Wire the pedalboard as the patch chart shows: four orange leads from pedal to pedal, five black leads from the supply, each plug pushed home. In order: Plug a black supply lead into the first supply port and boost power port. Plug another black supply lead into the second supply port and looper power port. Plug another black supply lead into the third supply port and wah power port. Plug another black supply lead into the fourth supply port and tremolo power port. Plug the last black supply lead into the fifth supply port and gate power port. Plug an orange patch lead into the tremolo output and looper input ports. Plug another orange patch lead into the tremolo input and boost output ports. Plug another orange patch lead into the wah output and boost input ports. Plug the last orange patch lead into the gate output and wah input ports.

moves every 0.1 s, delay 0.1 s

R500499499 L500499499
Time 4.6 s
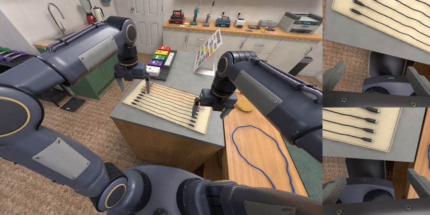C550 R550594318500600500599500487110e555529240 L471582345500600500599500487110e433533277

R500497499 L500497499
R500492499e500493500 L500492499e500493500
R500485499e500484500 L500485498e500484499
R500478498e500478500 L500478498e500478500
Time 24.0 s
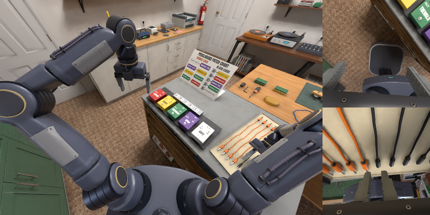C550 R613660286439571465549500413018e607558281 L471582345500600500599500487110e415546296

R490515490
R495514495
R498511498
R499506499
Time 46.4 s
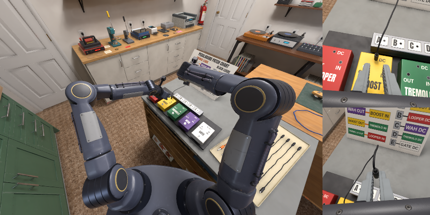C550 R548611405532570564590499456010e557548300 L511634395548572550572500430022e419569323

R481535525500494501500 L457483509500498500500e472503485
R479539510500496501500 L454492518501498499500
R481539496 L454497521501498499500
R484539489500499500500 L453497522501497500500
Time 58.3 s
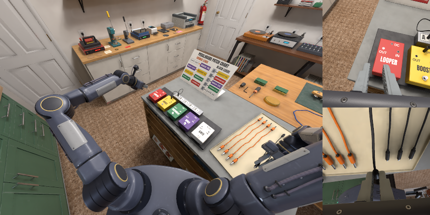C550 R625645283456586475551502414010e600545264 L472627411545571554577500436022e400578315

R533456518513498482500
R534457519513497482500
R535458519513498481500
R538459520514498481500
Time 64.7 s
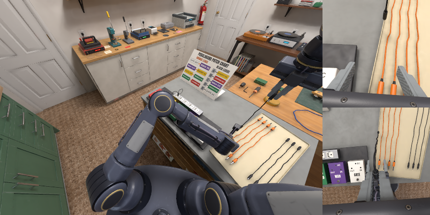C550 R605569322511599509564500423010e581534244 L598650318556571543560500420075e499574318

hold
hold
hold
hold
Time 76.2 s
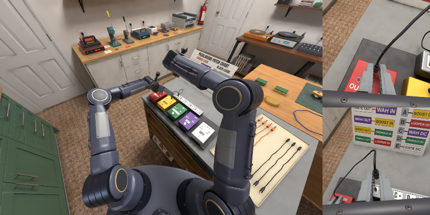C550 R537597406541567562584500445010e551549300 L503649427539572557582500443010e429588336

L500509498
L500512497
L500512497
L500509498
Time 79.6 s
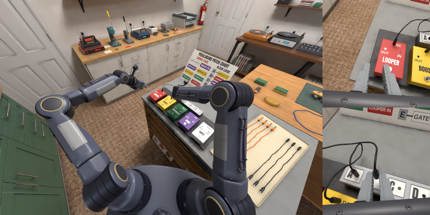C550 R544646402534570563588500453010e553557309 L471628412546570555577500436022e400579315

hold
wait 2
R501501499
R501503499499500500500
R501505499
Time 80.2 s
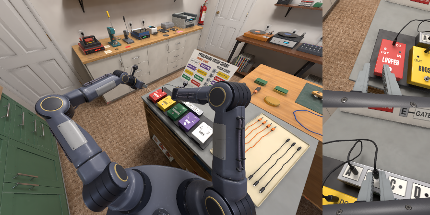C550 R544648402533570563588500453010e553558310 L471627412545570555577500436022e400579315

R501505499
R501505499
R500506498
R500509498
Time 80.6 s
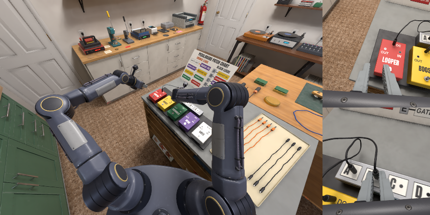C550 R544650402533570563588500453010e552559311 L471627412545570555577500436022e400579315

R500513498
R500512498499500501500
hold
R501502498
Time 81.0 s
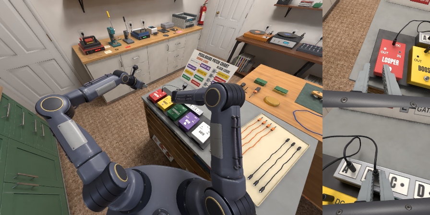C550 R544652403534569564588500453010e551560312 L471628412545570555577500436022e400579316

R501499498
R501498498
L500498498
hold
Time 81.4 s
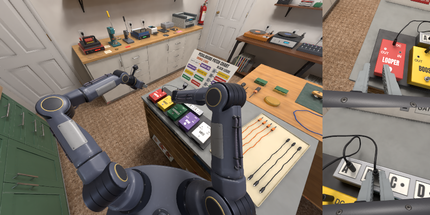C550 R544652402533571563588500453010e552560311 L471628412545570555577500436022e400579315

hold
R501498498500500500512
hold
hold
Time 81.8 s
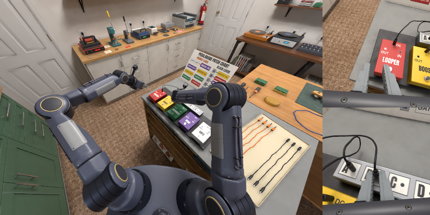C550 R544652402533571563588500453016e552560311 L471627412545570555577500436022e400579315

hold
R500500499
hold
hold
hold
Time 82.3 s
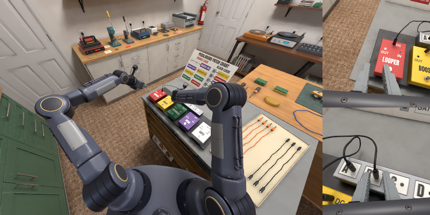C550 R544652402533571562588500453022e552560311 L471628412545570555577500436022e400579315

R498493493
R495486488
R491475481
R490468478
R490458477
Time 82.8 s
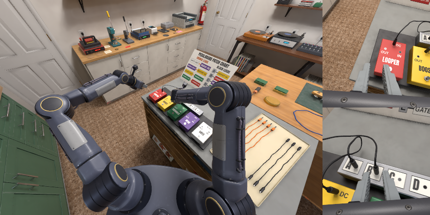C550 R541645397533571563589500454022e552553305 L471628412545570555577500436022e400579315

R491453477
R498454472498502502500e518477471
R508462465495503504500
R522478460492504507500
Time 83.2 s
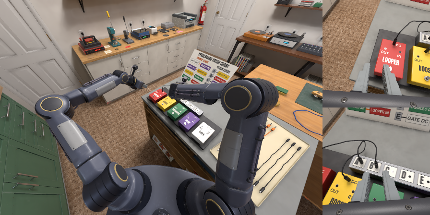C550 R539627386532572561588501452022e559543292 L471628412546570555577500436022e400579315

R532494456490505510500
R539503454488506511500
R540506454488506511495
R538506455488505511500
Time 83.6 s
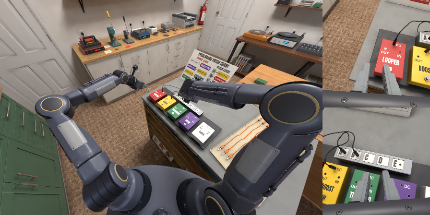C550 R552624368526584548584505446022e572537278 L471628412546570555577500436022e400579315

R538505455488505512500
R538505454488506512500
R538505455488506511500
R538504455488506511500
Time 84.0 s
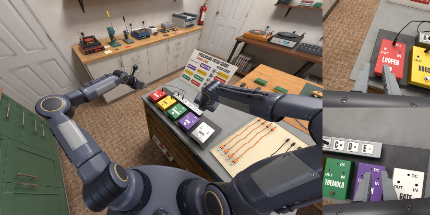C550 R567626349513594532578510439017e581535262 L471628412546570555577500436022e400579315

R537503455488506511500
R537504454488505511500
R537504455488505511500
R537503456488506510500
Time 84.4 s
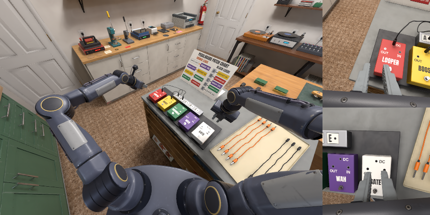C550 R582628331500599515572511431017e583534251 L471627412545570555577500436022e400579316

R537503455488506510500
R536502456488505511500
R537502454488505511500
R537502455488505511500
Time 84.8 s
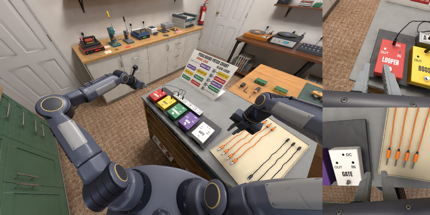C550 R597629312484599499564509424017e584534247 L471628412545570555577500436022e400579316

R535503456488505510500
R536503456488505510500
R536503455488506511500
R535507456487506512500
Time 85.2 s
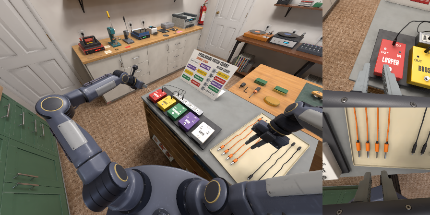C550 R612630294468594485557506418017e588536252 L471628412545570555577500436022e400579316

R533514458487505512500
R527527465488503512500
R520538472489502513500
R511544483491502512500
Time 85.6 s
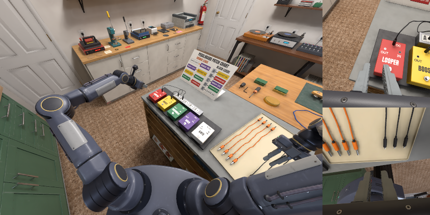C550 R625638278450582472551501414017e601546264 L471627412545570555577500436022e400579316

R504546491492501510500
R500537496495500507500
R498525498497500504500
R499511498
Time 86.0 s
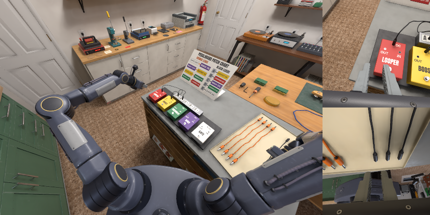C550 R626655274439571465550500413017e611559273 L471628412545570555577500436022e400579315

R499504499
hold
hold
hold
hold
